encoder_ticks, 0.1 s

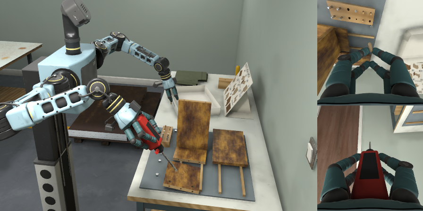R joints 92 106 -71 126 81 -64 -61, 462 -439 510, 74 -6 -67, 9 100 0, 35, tips 18 -26 129, 19 25 130, -19 25 130, -19 -25 130. L joints 60 89 -78 111 71 -55 -55, 455 435 243, 34 5 -94, -12 99 0, 3, tips 18 11 130, 19 -8 130, -19 -7 130, -19 5 131. Torso joints 866. Base. Camera 596 -1281 1044, -12 89 -44, 99 14 1
3097,3257,1243,3486,2966,1315,1350,35,18,-26,129,19,25,130,-19,25,130,-19,-25,130,2728,3066,1155,3308,2853,1418,1419,3,18,11,130,19,-8,130,-19,-7,130,-19,5,131,866,0,0,2048

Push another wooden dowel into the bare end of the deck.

3097,3257,1245,3486,2968,1313,1350,20,19,4,116,20,-20,100,-18,-20,102,-18,20,101,2787,3101,1231,3341,2939,1305,1355,0,18,5,128,19,2,126,-19,4,125,-19,-6,126,866,0,0,2048
